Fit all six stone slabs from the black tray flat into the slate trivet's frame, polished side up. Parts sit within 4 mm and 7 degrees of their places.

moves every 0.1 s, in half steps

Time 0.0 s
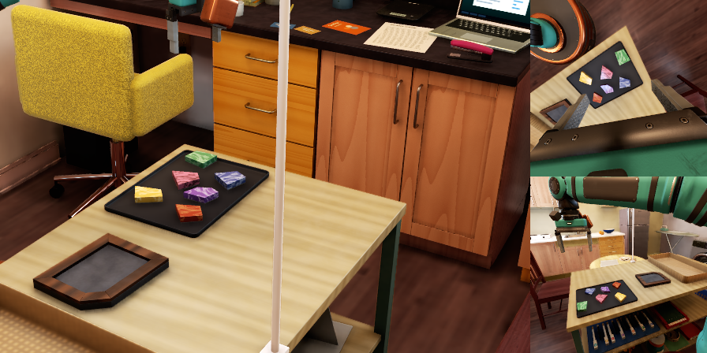C528 R464656697500600500573500568110

R496498501500500500462
R497502499
R499508498500502500500
R506528492500504500500
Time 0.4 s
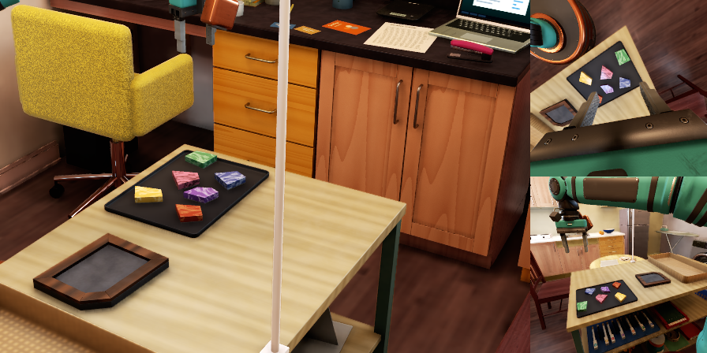C528 R464657697500600500573500568072

R514552485500506500500
R521580476500506500500
R528602471500508500500
R531614468499508498500
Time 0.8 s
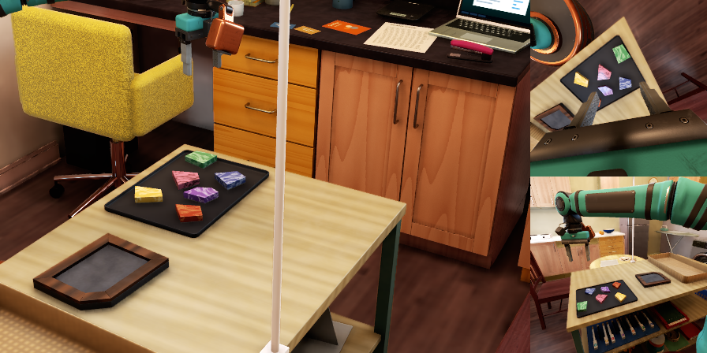C528 R468671693499600500576500565072

R533620466499508498500
R533622466499508498500
R533622466500508500500
R533622466500508500500
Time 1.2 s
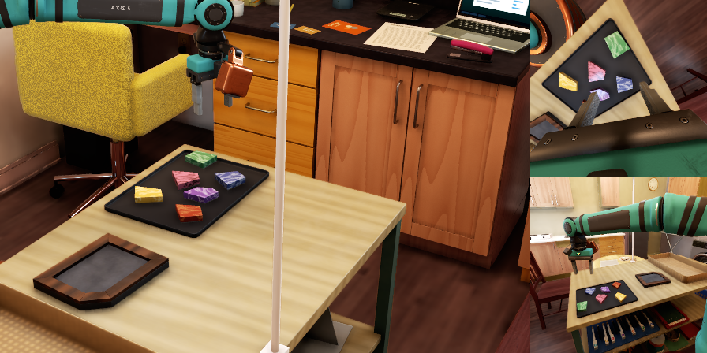C528 R474690688500600500579500562072

R533620466499508498500
R533618466499508498500
R531616468499508498500
R528604471
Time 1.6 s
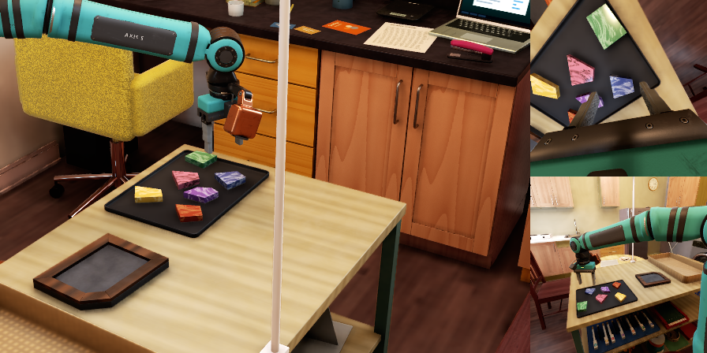C528 R480714681500600500582500557072

R523584475499506498500
R516556484499506498500
R508530491
R501512496
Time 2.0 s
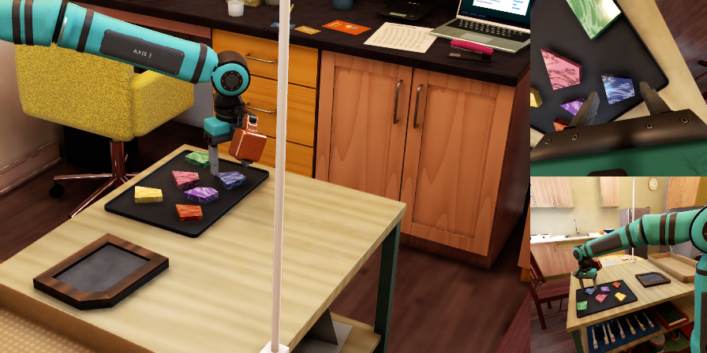C528 R483724679500600500584500555072

hold
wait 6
R498498501
R498506501
R501516502
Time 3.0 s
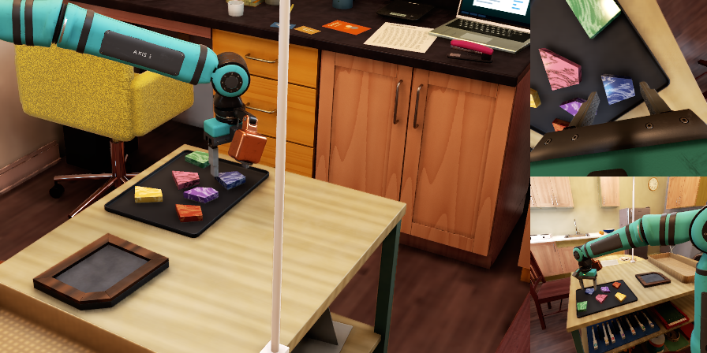C528 R483724678500600500584500555072

R501524502
R501524502
R498518501
R497510499500500500500
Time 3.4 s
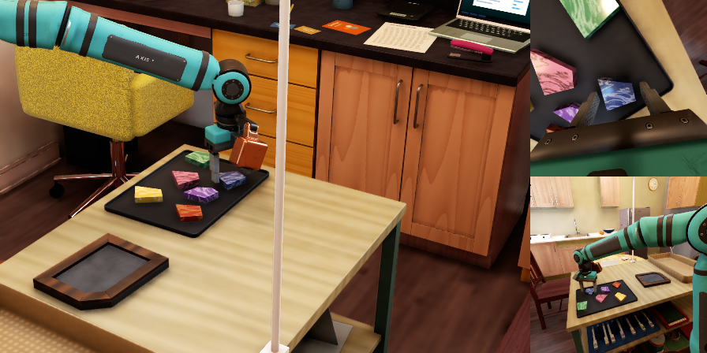C528 R484729679500600500584500555072

R496504499
hold
hold
hold
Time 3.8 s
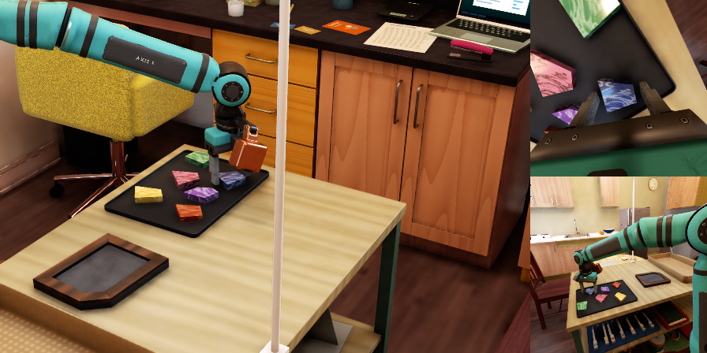C528 R484730679500600500584500555072

R498496501500500500479
hold
hold
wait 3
R497494499
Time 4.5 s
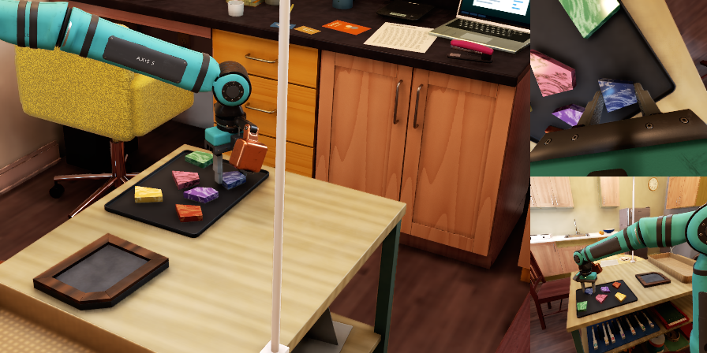C528 R484730679500600500584500555053

R497484499
R497468499
R494446494500504500500
R486432484500512500500
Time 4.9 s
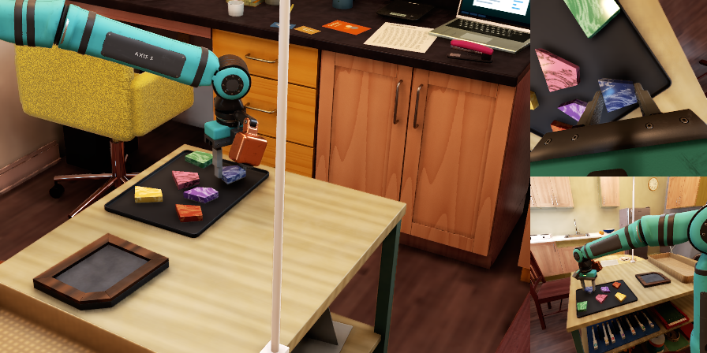C528 R483724678500600500584500554053

R469428460500522500500
R453440436500530500500
R438458411499534498500
R427478396500536500500
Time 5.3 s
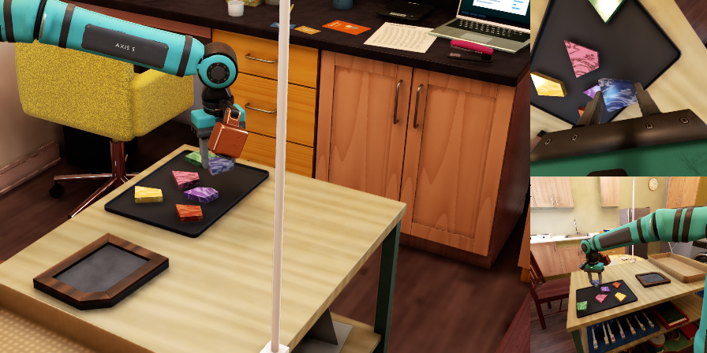C528 R476715667500600500592500539053

R422492387500536500500
R419496386498536501500
R419498386498536501500
R419498386498536501500
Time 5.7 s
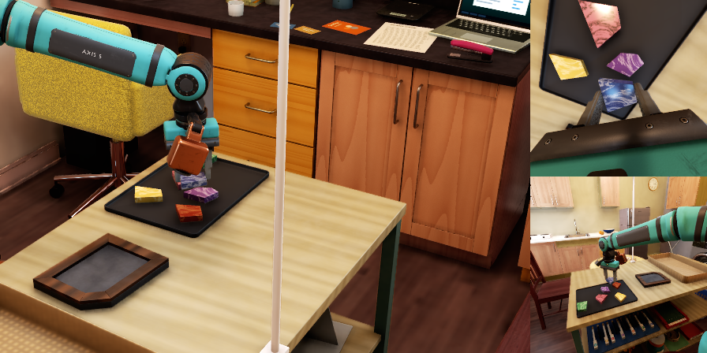C528 R463715647500600500598500518053

R418498384498536501500
R418496384498534501500
R418496384498534501500
R418496384498536501500
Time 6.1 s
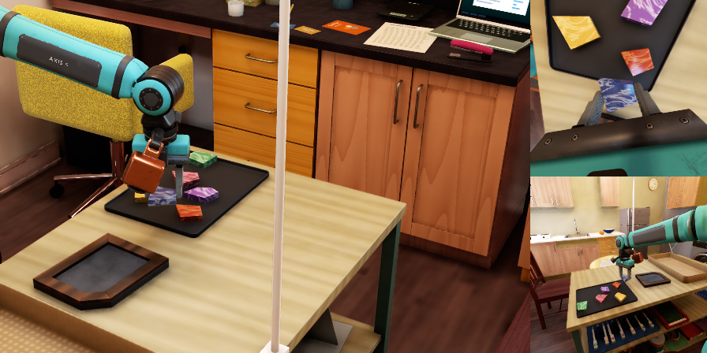C528 R449715628500600500600500497053

R418500384498536501500
R418502384498536501500
R418508384498536501500
R420512383498536501500
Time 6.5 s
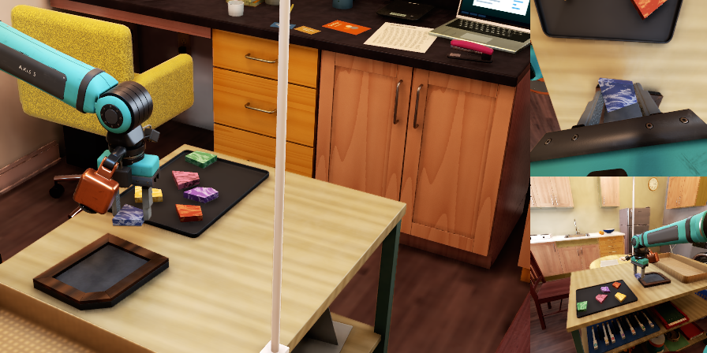C528 R436716608500600500597500476053

R421516385498536501500
R425520392498536501500
R436520410498534501500
R451518430498530501500
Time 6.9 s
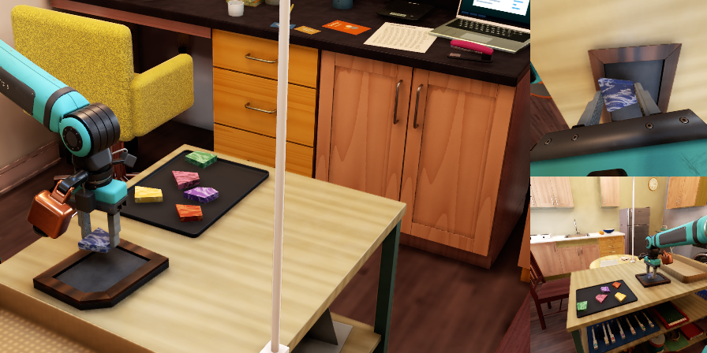C528 R425719592501600500591500458053

R468512456498522501500
R483506476
R493500492499506503500
R497498499
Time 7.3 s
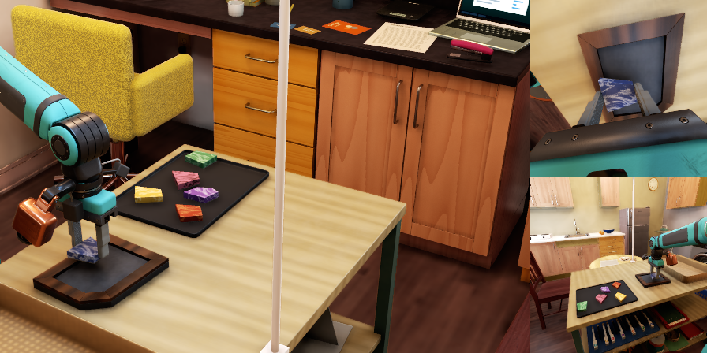C528 R421721586500600500586500449053

hold
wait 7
R496496501
hold
hold
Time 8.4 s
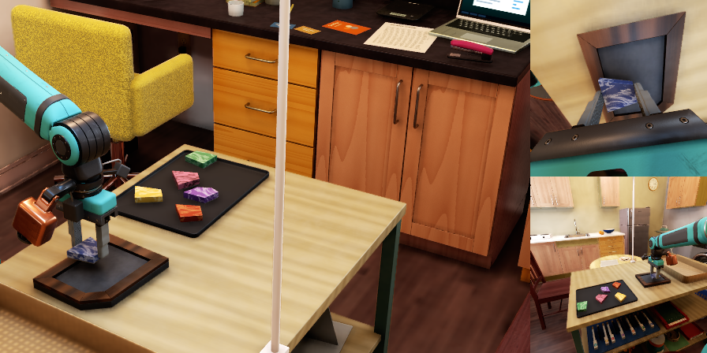C528 R420720586499600500586500449053

R499496503
hold
hold
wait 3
R499500498
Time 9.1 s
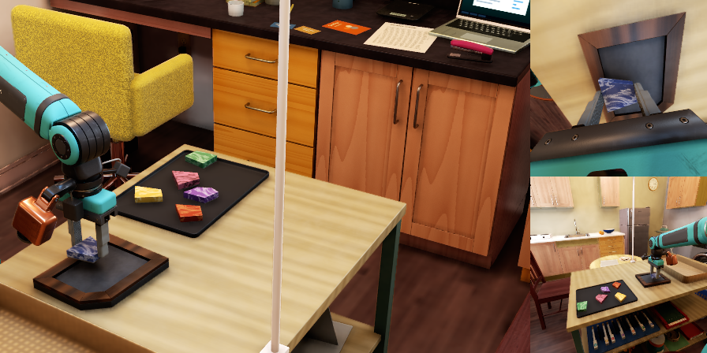C528 R420720586499600500586500449053

R501504497
R503506495
R504508494
R503508495
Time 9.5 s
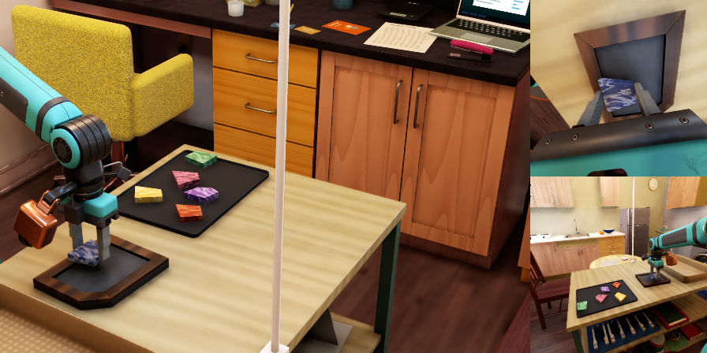C528 R421722585499600500586500449053

R501510497
R498510501
R498512501
R498512501
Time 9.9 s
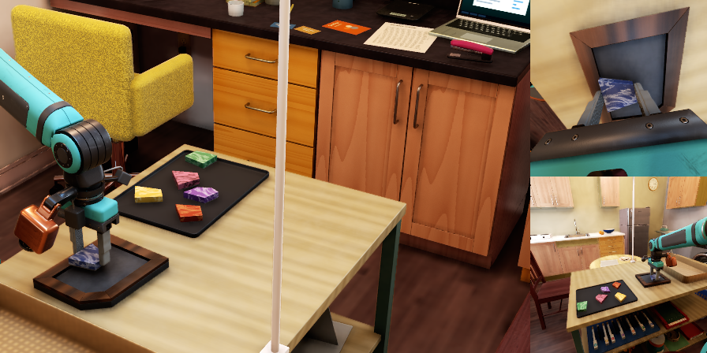C528 R421724585499600500586500449053

R500512500
R499510503
R497508503
R495506504
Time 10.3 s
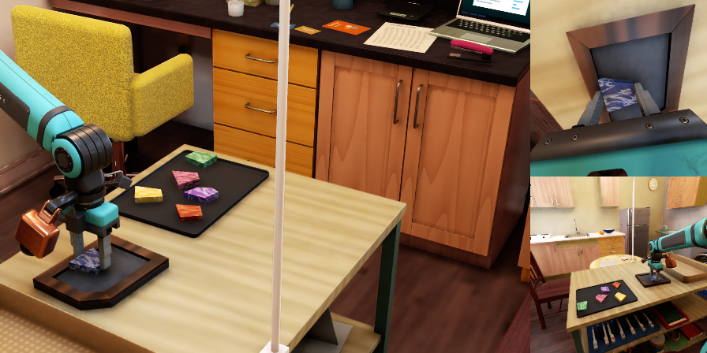C528 R421726585499600500586500449053

R496504501
hold
hold
R498502501500500500505
hold
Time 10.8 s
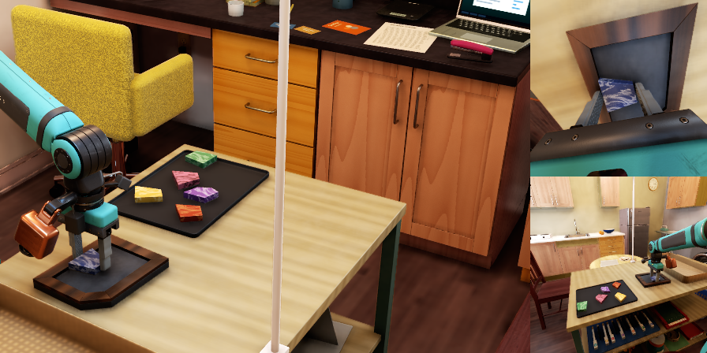C528 R421727585499600500586501449058

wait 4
R498496501
R498486501
R499470504
R504452511
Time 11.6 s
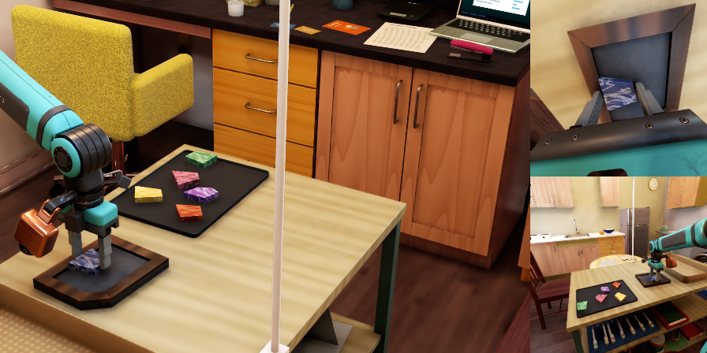C528 R421725585499600500586501449058

R509444527500502500500
R519448550
R526462578
R536478600499502498500
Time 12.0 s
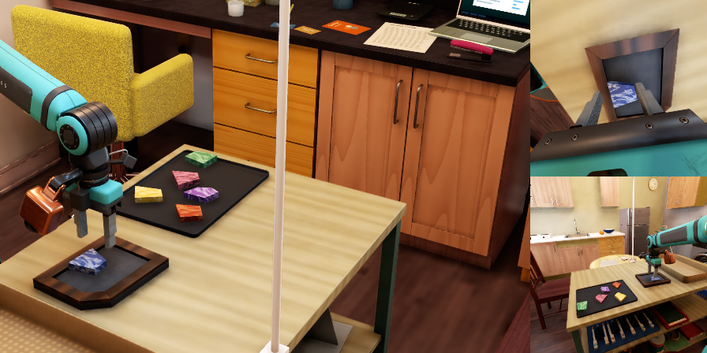C528 R423717590499600500585501448058

R540490613501502497518
R543496621502504499500
R544498624
R544500624
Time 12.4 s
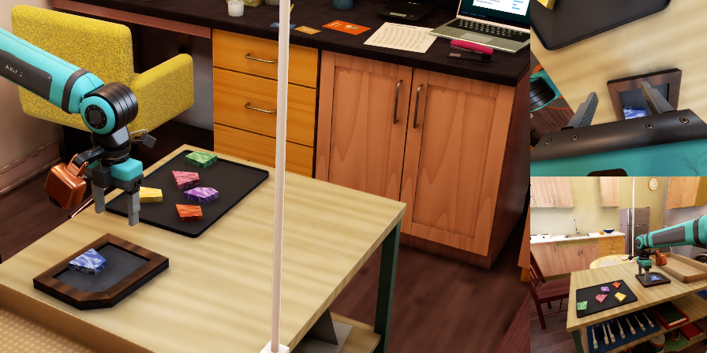C528 R430716609499600500584500447076

R544500624502502499500
R544500624501502497500
R544500624501504497500
R544500624
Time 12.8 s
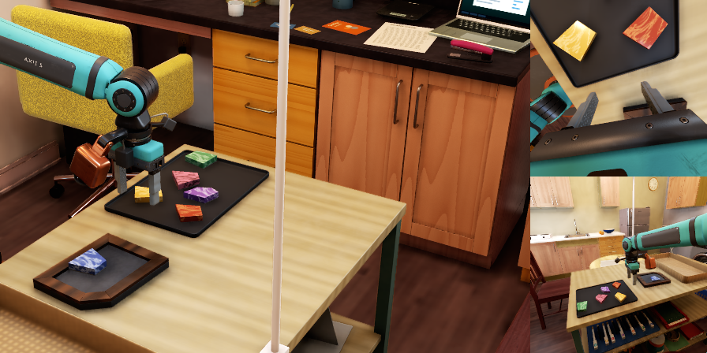C528 R439716633500600499584500445076

R544500624502502499500
R546498624502502499500
R546498624
R546498624502502499500
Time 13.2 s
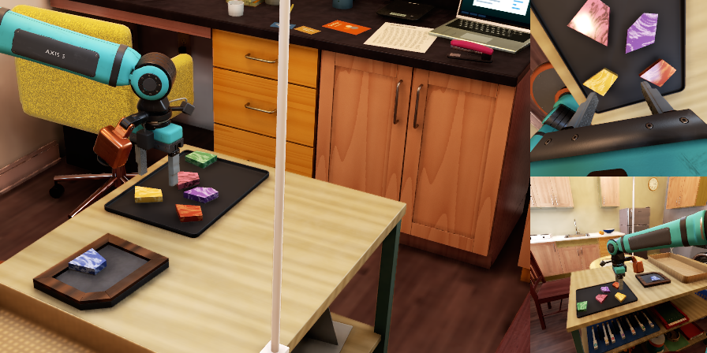C528 R446716654500600499583500444076

R544500624502502499500
R544502624502504499500
R544510624
R544516624
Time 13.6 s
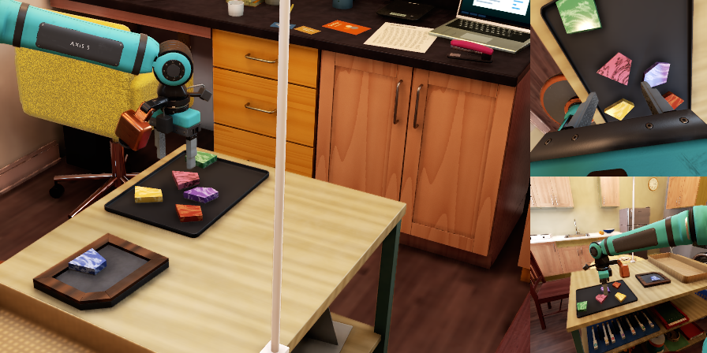C528 R454716675500600499582500442076

R544524622502502499500
R542528619
R539528607502502499500
R531528591502502499500
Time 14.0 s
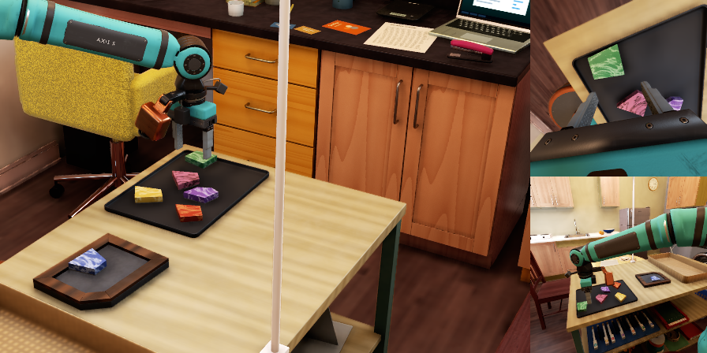C528 R462721695500600499581500441076

R523522566
R514514540502502499500
R505506520
hold
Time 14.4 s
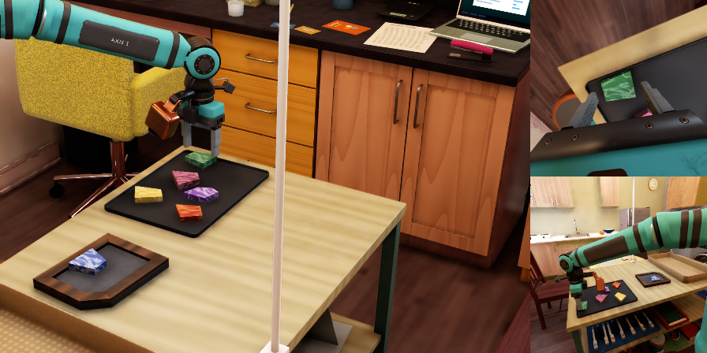C528 R465724704500600500580500441076

hold
hold
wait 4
R498502501
R498510501
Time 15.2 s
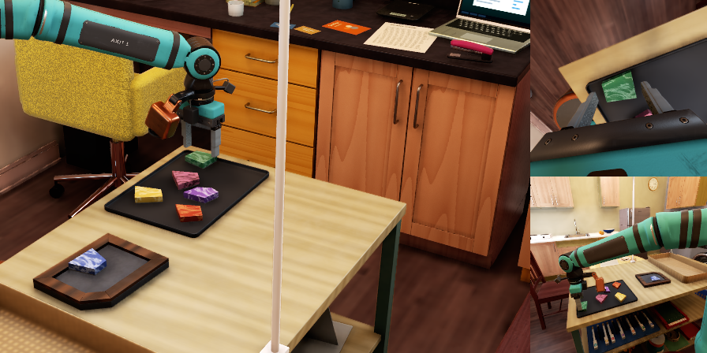C528 R465724704500600500580500440076

R498518501
R498524501
R498522501
R498516501
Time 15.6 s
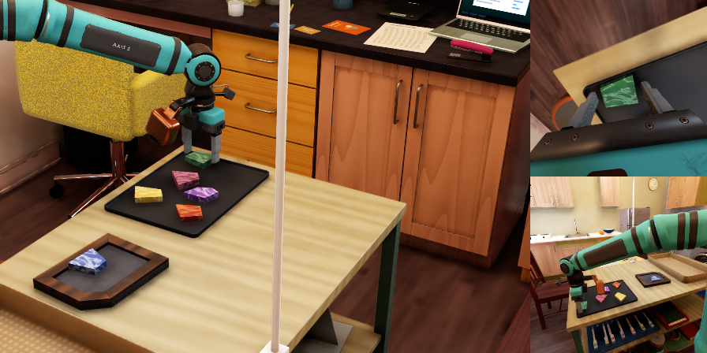C528 R465729704500600500580500440076

R497508499
hold
hold
R498498501
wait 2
R498498501500500500479
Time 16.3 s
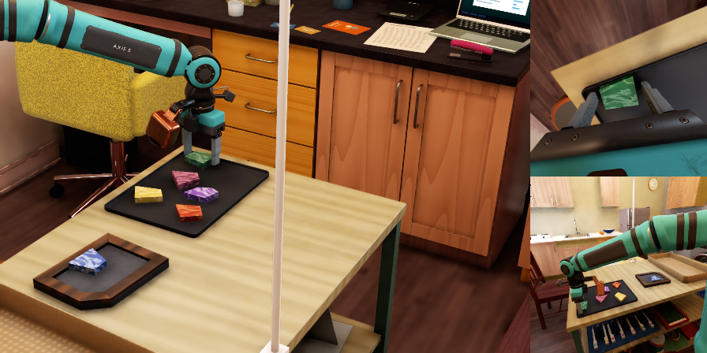C528 R465730704500600500580500440076

hold
hold
hold
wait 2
R496492499
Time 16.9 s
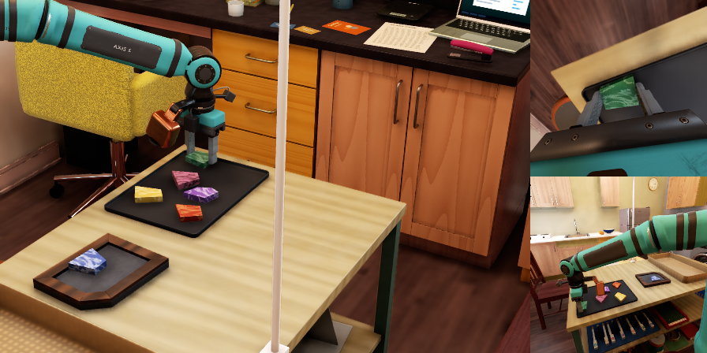C528 R465730704500600500580500440058

R496478499
R495460497
R495440491
R488430472
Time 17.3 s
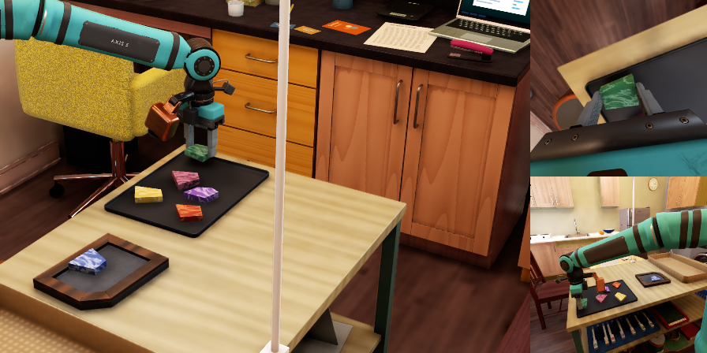C528 R465723703500600500580500440058

R479428444
R467442416500498500500
R457462392
R451482375500496500500
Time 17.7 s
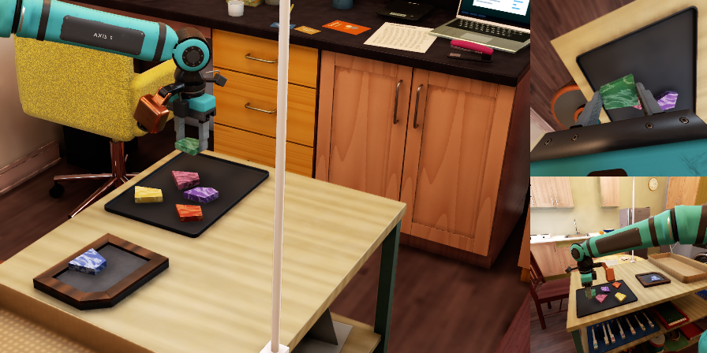C528 R461715692500600500581501441058

R449494367
R448498366
R448498366497498499500
R448498366
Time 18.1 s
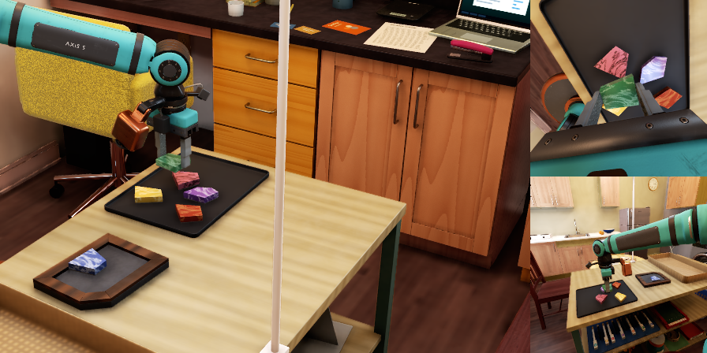C528 R451714666500600501582501443058

R448498366497496499500
R448498366
R448498366498496501500
R447496364
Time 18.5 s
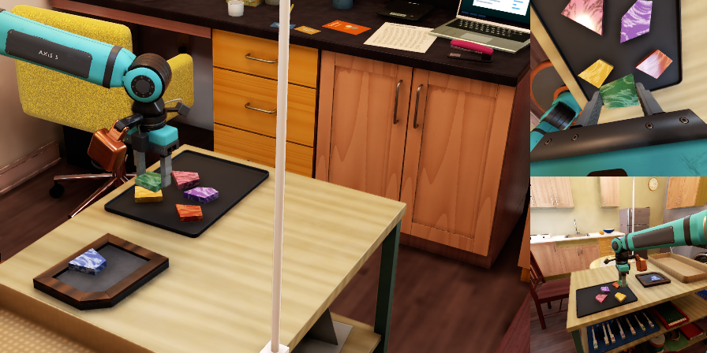C528 R443714643500600501583500444058

R447498364
R449498363498498501500
R450498365
R450498365498496501500
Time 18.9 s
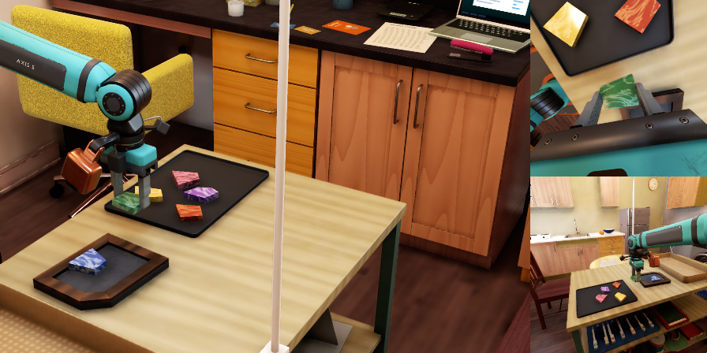C528 R434714620500600501584501445058

R448500366
R448504366
R448510366496498501500
R450516365
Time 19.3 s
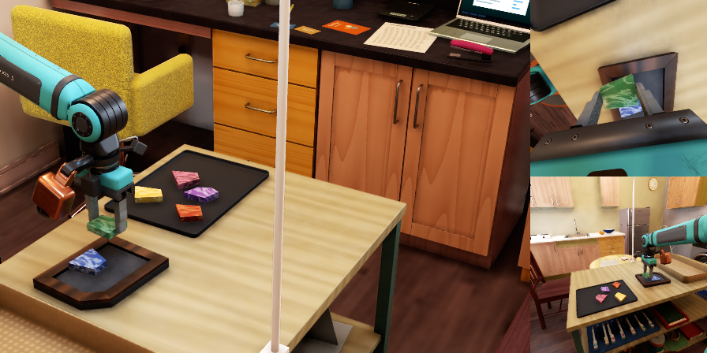C528 R426715597500600501585501447058

R451522367498496501500
R455524380
R461524399498498501500
R471518427
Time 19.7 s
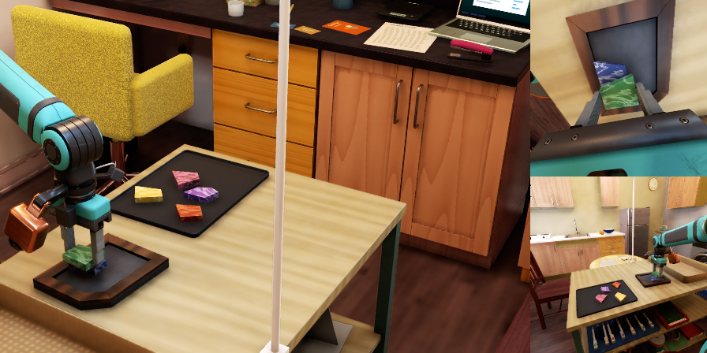C528 R418719577500600501585501448058

R483512457
R491506480498498501500
hold
hold
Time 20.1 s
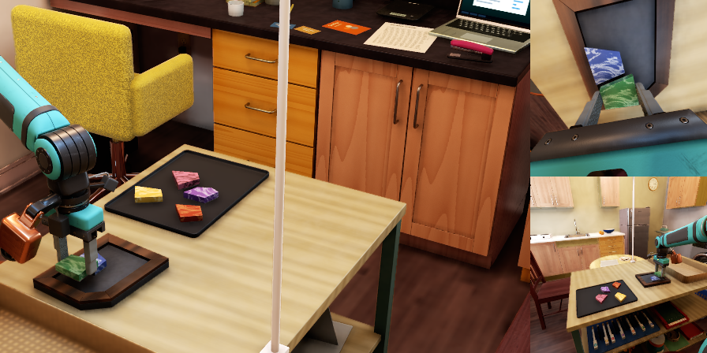C528 R417721573500600500586500449058

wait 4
R500500500
R502504499
R502508499
R500510500
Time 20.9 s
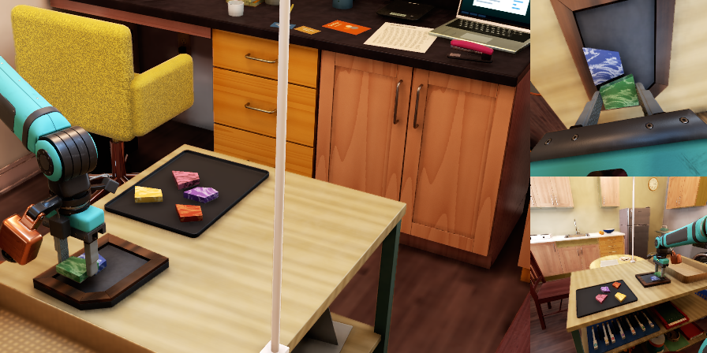C528 R417722573500600500586500449058

R500510500
R498510501
R501510502
R499510503
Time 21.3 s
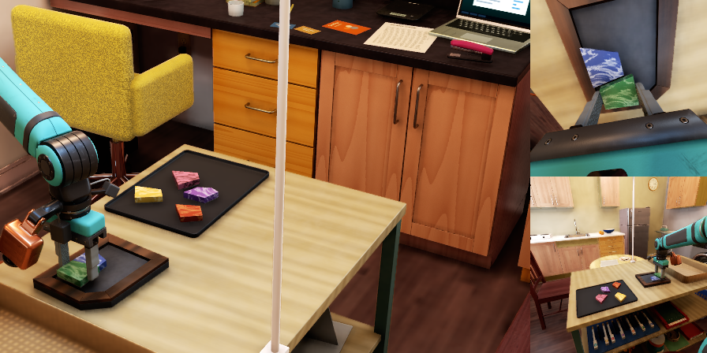C528 R417724573500600500586500449058

R497510503
R493506504
R489504506
R485502507
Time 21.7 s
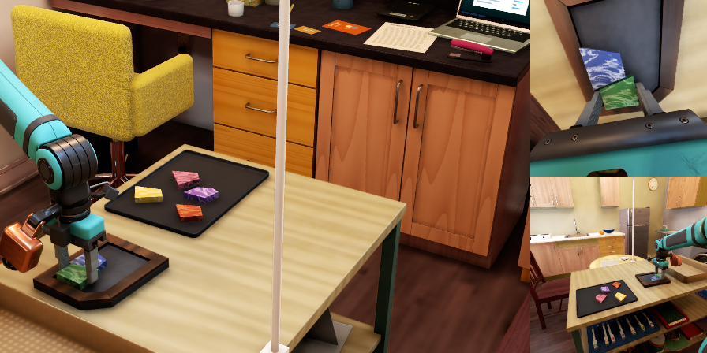C528 R417726574500600500586500449058

R485502507
R489502506
R495502504
hold
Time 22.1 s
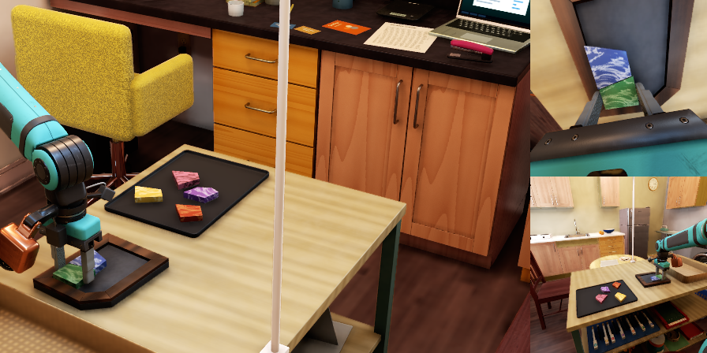C528 R415727574500600500586500449058

hold
R498500501500500500505
hold
hold
hold
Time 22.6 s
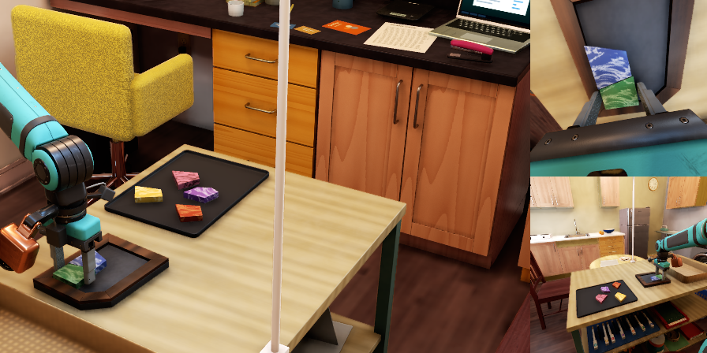C528 R415727574499600500586501449063

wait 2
R498496501
R498486501
R499474504
R501456510500496500500
R507450527500490500500
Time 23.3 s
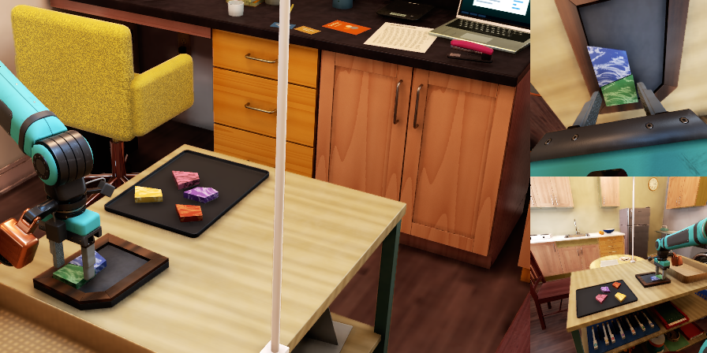C528 R415724574500600500586501449063

R514452552500482500500
R521464581500476500500
R528480607499472498500
R534490624499470498514
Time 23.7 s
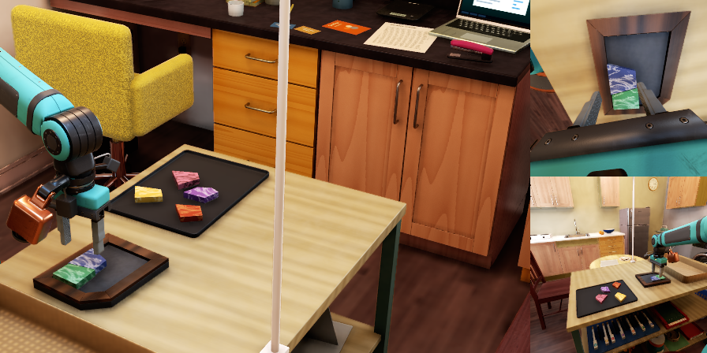C528 R418717586499600500592500460063

R537498633500470500500
R537498635502472499500
R537500635502472499500
R537500635502472499500
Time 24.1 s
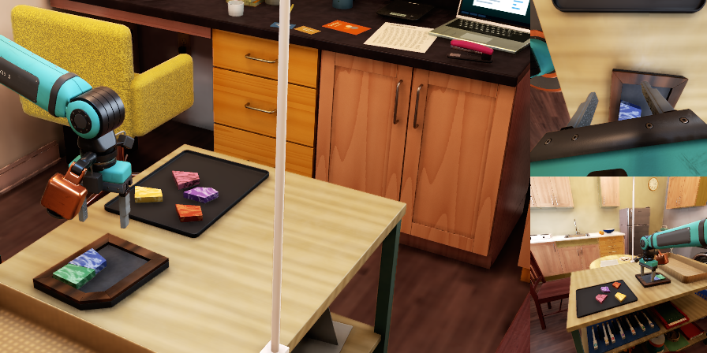C528 R425717609500600499597500476077

R536502636502472499500
R537506635502472499500
R537512635502472499500
R537518633502470499500
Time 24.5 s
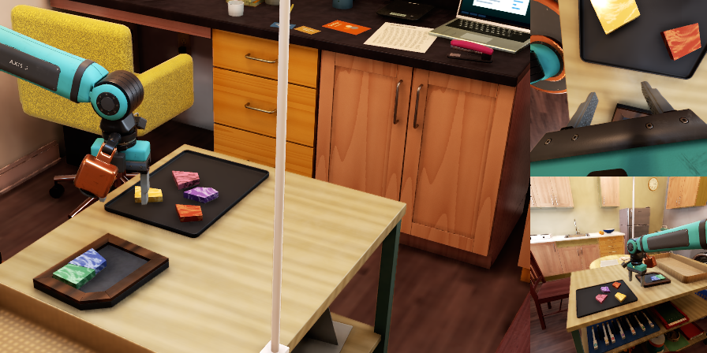C528 R431717631499600499600500493077

R536524631502470499500
R533526622502472499500
R527526603502474499500
R519522576502478499500
